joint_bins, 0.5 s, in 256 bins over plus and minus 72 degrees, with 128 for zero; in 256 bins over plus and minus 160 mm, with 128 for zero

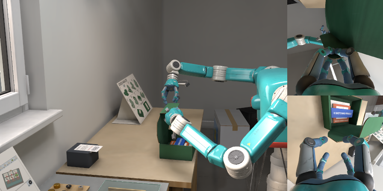R joints 79 47 -54 64 112 -82 -14, 587 -167 964, -1 59 -81, 70 58 41, 53, tips 0 -33 123, 34 0 123, 0 33 123, -33 0 123. L joints 34 40 -24 102 113 -34 -103, 534 105 974, 38 -92 1, 69 27 -67, 2, tips 0 7 121, 6 0 122, 0 -9 123, -6 0 123. Torso joints 366. Base. Camera 238 1715 1410, 25 -94 -21, -97 -25 -1

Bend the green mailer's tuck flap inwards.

128 128 128 128 128 128 128 109 128 128 128 128 128 128 128 128 128 128 128 128 119 96 154 109 131 98 53 0 128 128 128 128 128 128 128 128 128 128 128 128 129 128 128 128
